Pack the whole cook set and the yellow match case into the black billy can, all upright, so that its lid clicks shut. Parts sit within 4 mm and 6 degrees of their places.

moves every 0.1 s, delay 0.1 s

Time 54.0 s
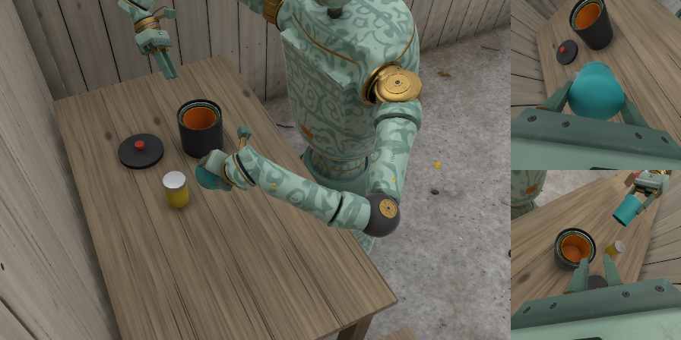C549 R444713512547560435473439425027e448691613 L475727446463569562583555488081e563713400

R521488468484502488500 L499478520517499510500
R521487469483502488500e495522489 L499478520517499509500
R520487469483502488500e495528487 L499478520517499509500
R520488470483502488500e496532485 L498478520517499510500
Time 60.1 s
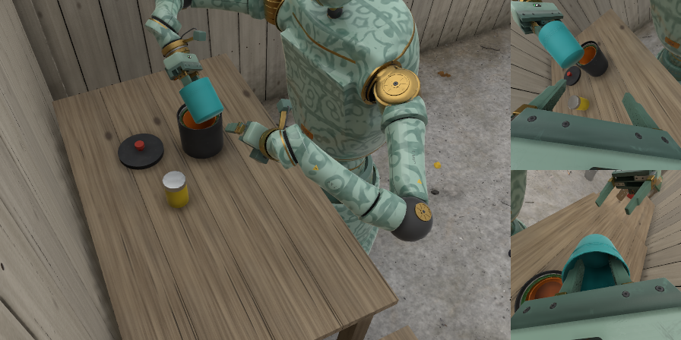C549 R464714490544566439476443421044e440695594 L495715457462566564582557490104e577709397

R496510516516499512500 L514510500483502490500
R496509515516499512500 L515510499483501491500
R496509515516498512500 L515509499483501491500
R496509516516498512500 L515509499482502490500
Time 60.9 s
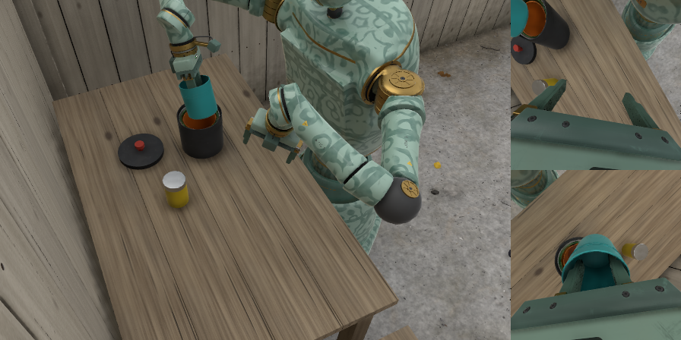C549 R460722503516596479494479402044e440679586 L507724456486596524592521466104e566692397

R496508515515498511500 L514507499484502491500
R496509513513499510500 L512506499486501491500e485471507
R497508510510499508500 L510504499489501494500e491473506
R498506506506499505500 L507502499493500496500e495480505
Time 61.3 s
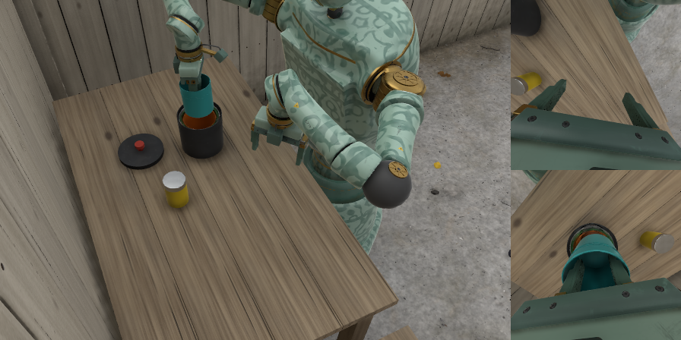C549 R458726509502600497497498400044e441674580 L512727456498600503592503462104e560681400

R500504503 L504501500496500498500e497488503
Le499495501
hold
hold
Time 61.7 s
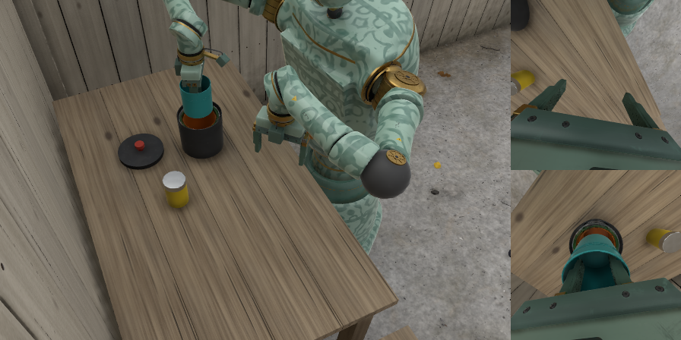C549 R458727510500600500498500400044e441674580 L513727456500600500592500462104e560678400

hold
hold
R501503500
R501507500
R501512500
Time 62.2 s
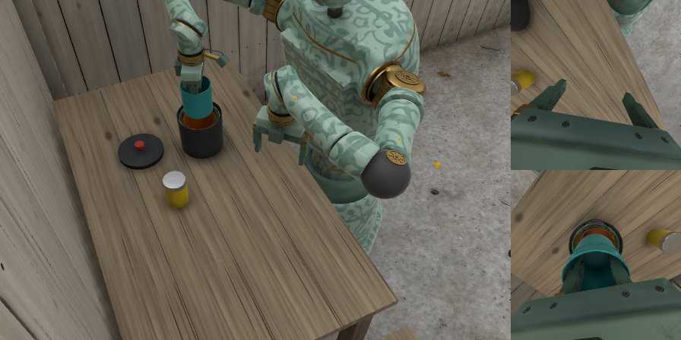C549 R458729509500600499498499400044e440674580 L513727456500600500592500462104e560678400

R501516500
R501519500
R501521500
R500522500e497517498
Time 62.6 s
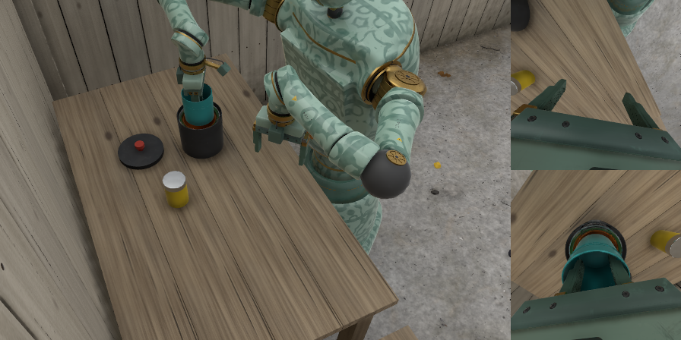C549 R458735509500600500498500400044e440678579 L513727456500600500592500462104e560678400

R501524500e497519498
R501530500e497522498
R501534500
R501534500
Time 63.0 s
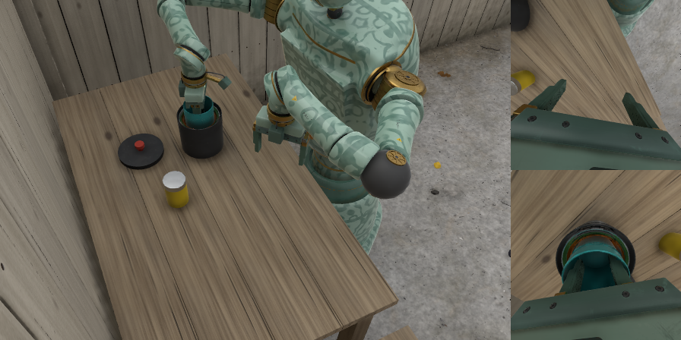C549 R458749509501600500498500400044e438688578 L513727456500600500592500462104e559678400

R500530500500500501500
R500521500
R500511500
R501504500
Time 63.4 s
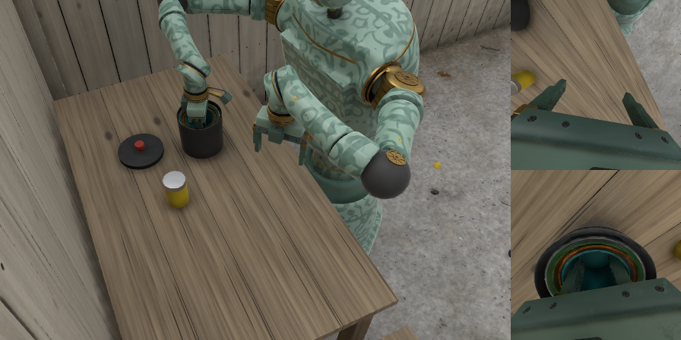C549 R458758509500600500498500400044e438693578 L513727456500600500592500462104e559678400

hold
hold
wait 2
R501501501500500500490
R501501501500500500490
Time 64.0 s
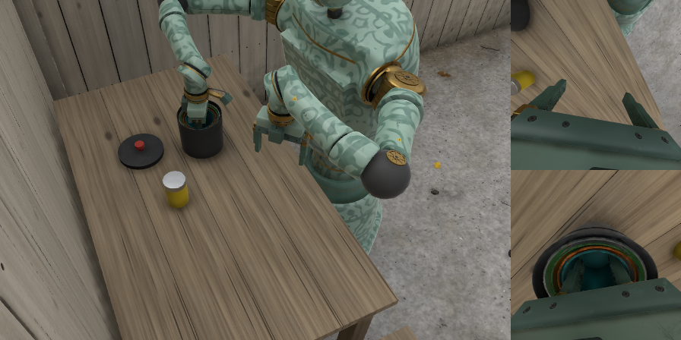C549 R458759509500600500498500400044e438694578 L513727456500600500592500462104e559678400

R500500500500500500493
hold
hold
hold
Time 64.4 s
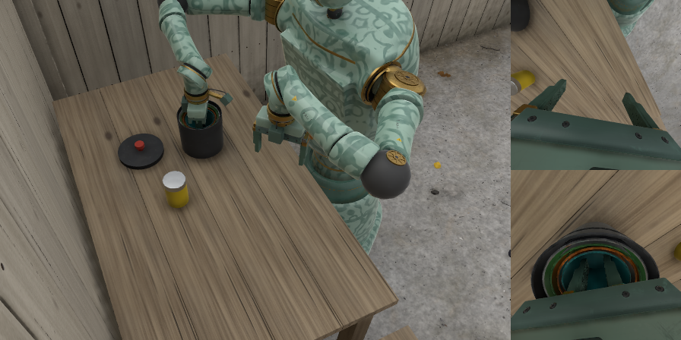C549 R458759509500600500498500400027e438694577 L513727456500600500592500462104e559678400

R501496501
R501489501
R500478500
R500466500
R500458497
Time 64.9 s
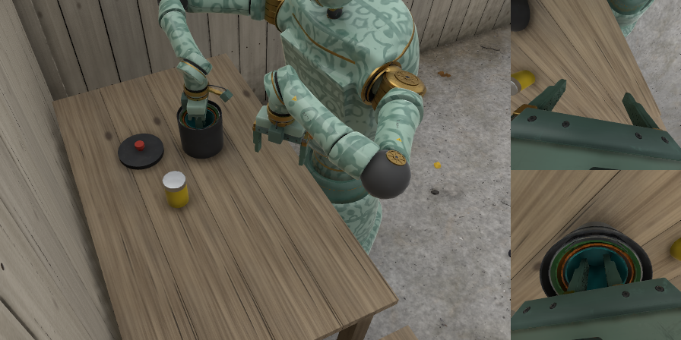C549 R458754509500600500498500400027e438691578 L513727456500600500592500462104e559678400

R499455493
R497462483
R493475471
R490489459500500499540
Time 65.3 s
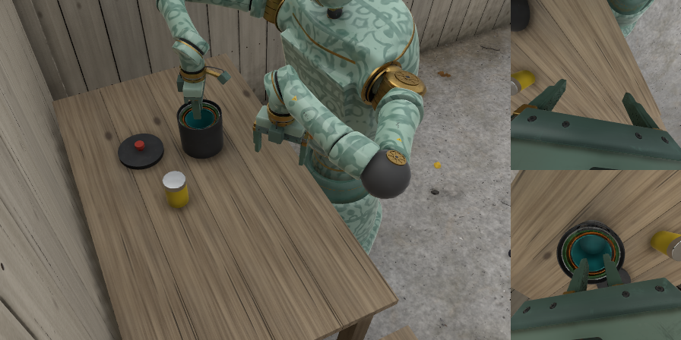C549 R457737506499600500498500400027e439680575 L513727456500600500592500462104e559678400

R488499451500500499540e504505454
R488505447500500500540e507510449
R488509447500500501516e510512451
R488513449499500501500
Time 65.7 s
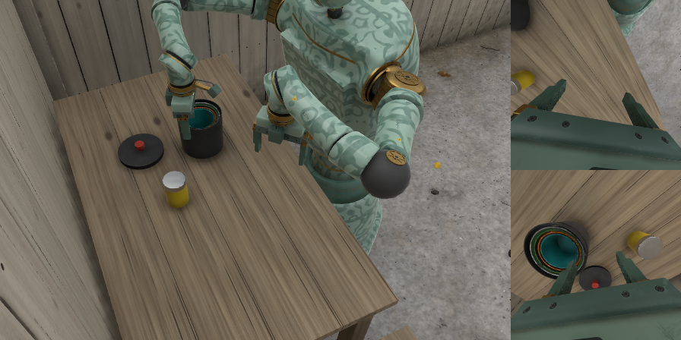C549 R452736484501600501498501400079e442681552 L513727456500600500592500462104e559678400

R487517449
R488519453
R490520458
R492518469
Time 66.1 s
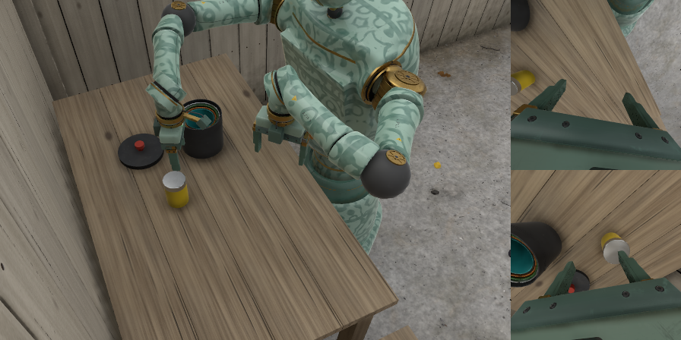C549 R447742465501600501498501400079e448686537 L513727456500600500592500462104e559678400

R495514481
R497509491
hold
R500501500
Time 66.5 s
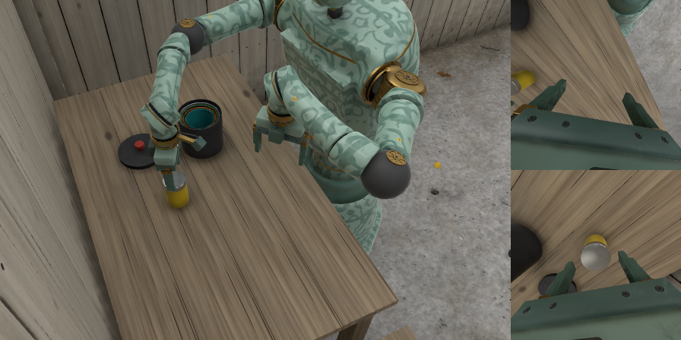C549 R445747456500600500498500400079e454691527 L513727456500600500592500462104e559678400

hold
hold
hold
R500501501
R499503501
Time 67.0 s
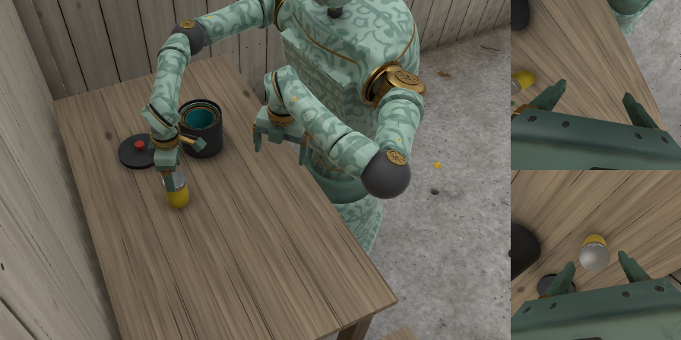C549 R445748456500600500498500400079e454691528 L513727456500600500592500462104e560678400

R499507502
R499510502
R499509501
R500506501
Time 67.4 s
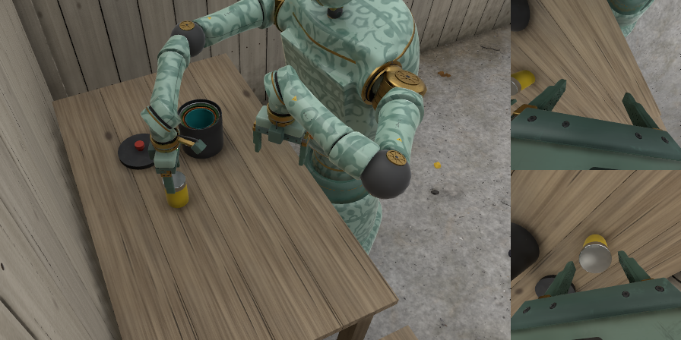C549 R444750456500600500498500400079e453693528 L513727456500600500592500462104e560678400

hold
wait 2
R500500500500500500470
hold
hold
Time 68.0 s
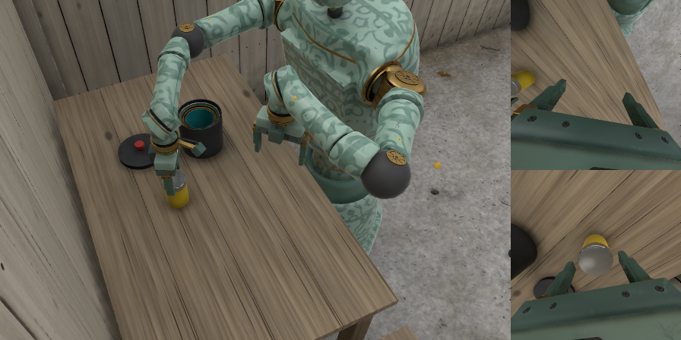C549 R444752456500600500498500400079e453694528 L513727456500600500592500462104e560678400

hold
hold
hold
hold
hold
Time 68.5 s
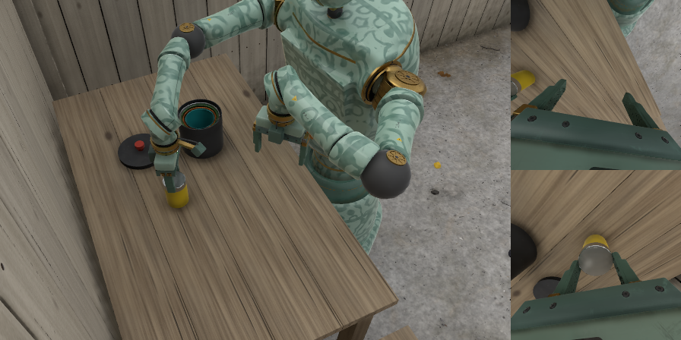C549 R444752456500600500498500400058e453694528 L513727456500600500592500462104e560678400

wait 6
R501493501
R501486502
R502476507
R503469513
R506463521
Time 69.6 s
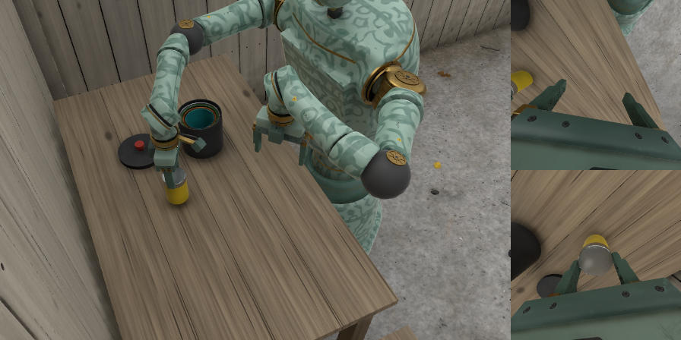C549 R444747457500600500498500400058e452691529 L513727455500600500592500462104e560678400

R508460528
R509459534
R510460537
R510463538
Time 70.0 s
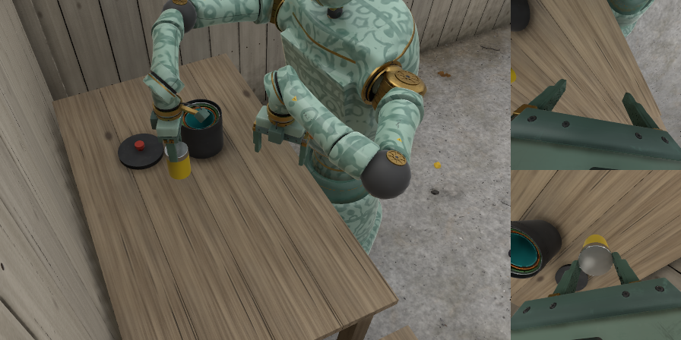C549 R447732468499600499498499400058e447680541 L513727456500600500592500462104e560678400

R510466538
R510473540
R511480542
R512489545
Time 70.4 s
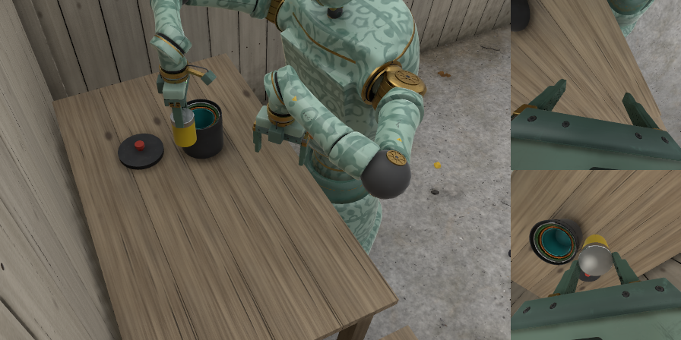C549 R452717486499600499498499400058e444668560 L513727456500600500592500462104e560678400

R513495547
R511500543
R509503536e498504532
R506504524
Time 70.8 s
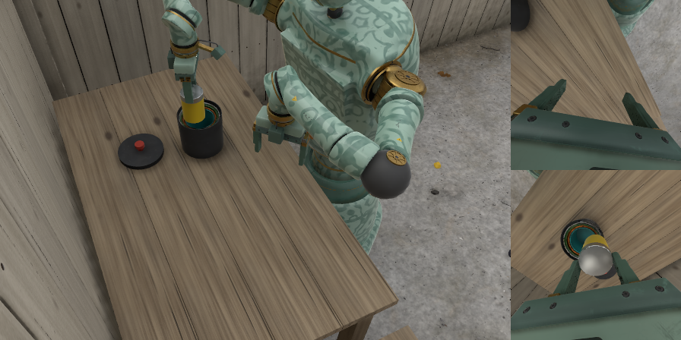C549 R456715504500600499498499400058e442667576 L513727456500600500592500462104e560678400

R504504513
R502502505
hold
hold
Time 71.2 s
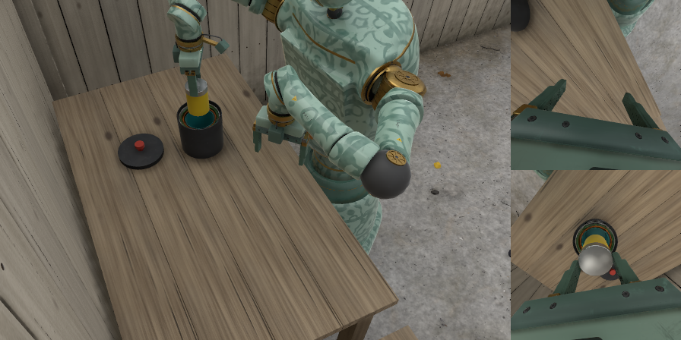C549 R458717509500600500498500400058e442668579 L513727456500600500592500462104e560678400

hold
hold
R500502501
R500505501
R499511501
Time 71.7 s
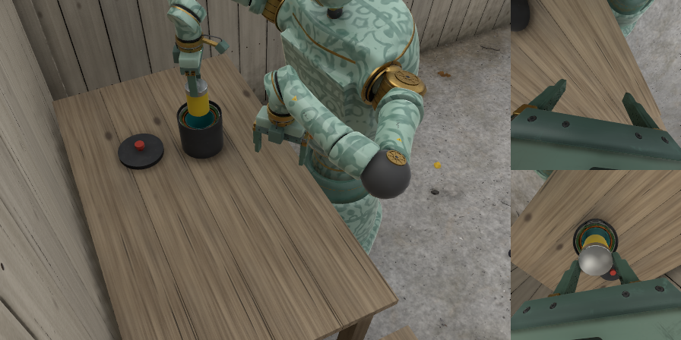C549 R458718509500600500498500400058e442668579 L513727456500600500592500462104e559678400

R499515501
R500518501
R501519501
R501520500
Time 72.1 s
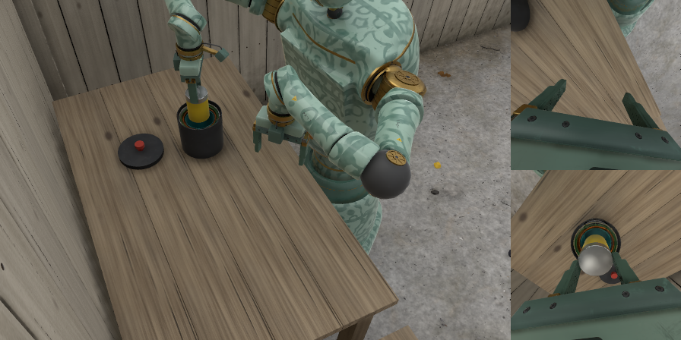C549 R457726510500600500498500400058e441673580 L513727456500600500592500462104e559678400

R501522500
R501526500
R500530500
R500531500e496523499
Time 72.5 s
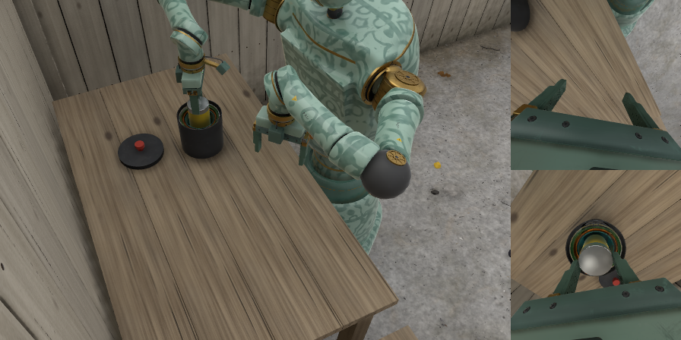C549 R457737509500600500498500400058e439680579 L513727456500600500592500462104e560678400

R501529500
R501520500
R501510501
R501503501
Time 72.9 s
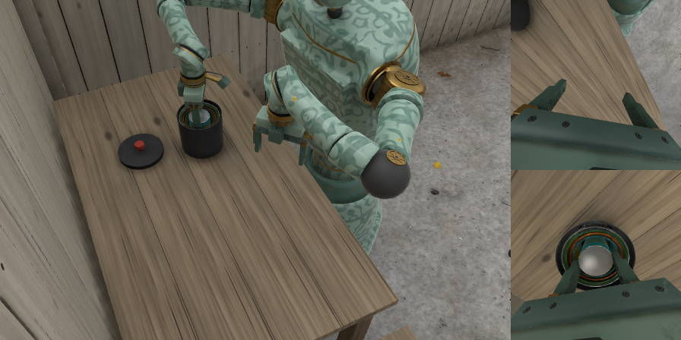C549 R458746509500600500498500400058e438686579 L513727456500600500592500462104e560678400

hold
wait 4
R500501499
hold
R501501499500500500510
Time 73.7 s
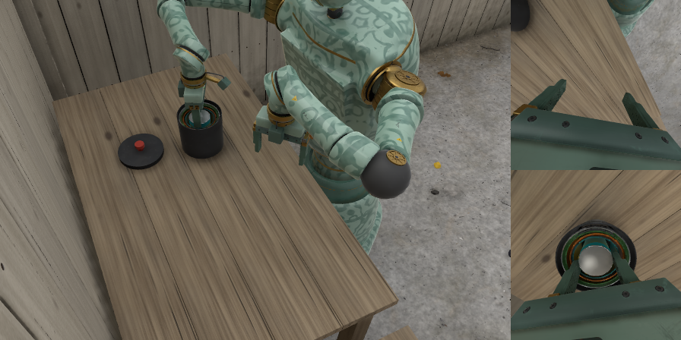C549 R458746509500600500498500400058e438686579 L513727456500600500592500462104e559678400

R501500500499500500505
hold
R500500500
R500500500500500500500
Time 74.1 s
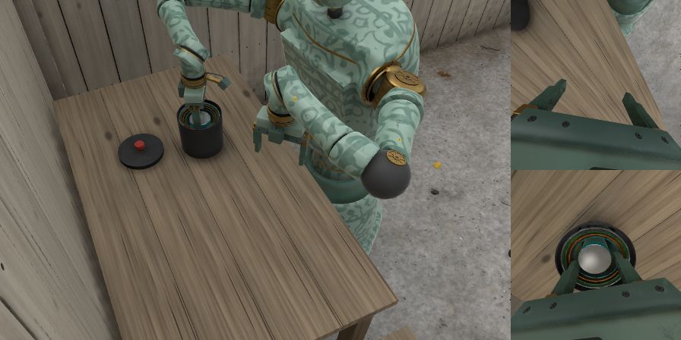C549 R458746509500600500498500400063e438686579 L513727456500600500592500462104e559678400

hold
hold
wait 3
R500494500
R500488500
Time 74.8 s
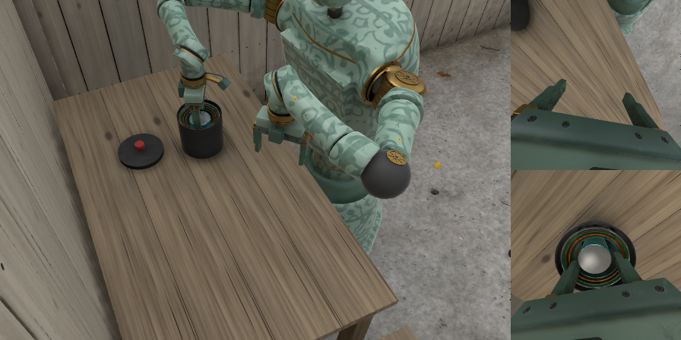C549 R458746509500600500498500400063e438686578 L513727456500600500592500462104e560678400

R496480499
R490475498
R479479496
R469487493500500500490
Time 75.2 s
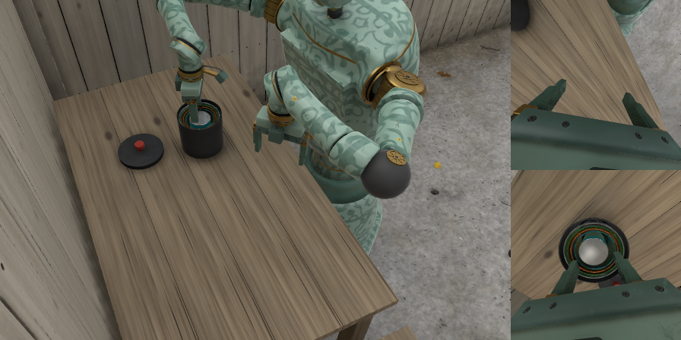C549 R455737509500600500498500400063e439681579 L513727456500600500592500462104e559678400

R460499491
R457509491
R456519491
R457526491
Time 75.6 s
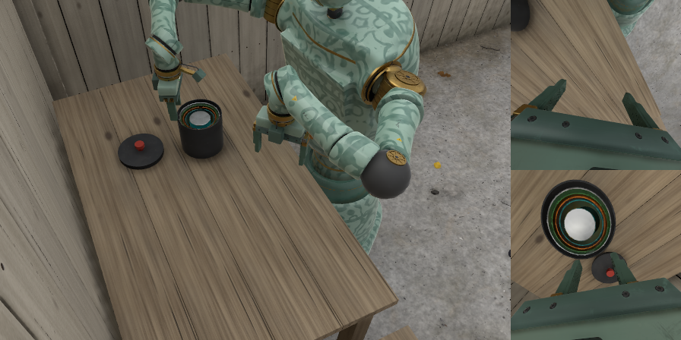C549 R438738505501600500498500400053e438685576 L513727456500600500592500462104e559678400

R459532491e498528487
R459535492
R464535493
R471530494
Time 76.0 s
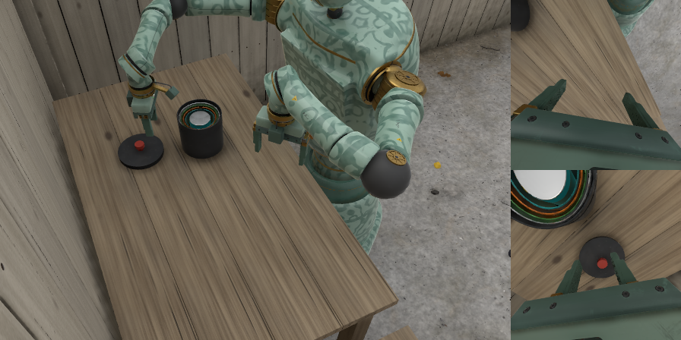C549 R420751501501600500498500400053e438695570 L513727456500600500592500462104e559678400

R480523496
R489514497
R495507499
hold
